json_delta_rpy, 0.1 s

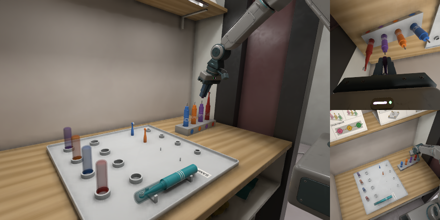R 652 -122 184, 41 -8 -91, 19 98 0, 12. Base. Camera 102 627 284, 73 -65 -21, -66 -75 3

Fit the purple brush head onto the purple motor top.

{"arm": {"position": {"x": 1.0, "y": 0.9, "z": -5.2}, "grip": 0.00}}
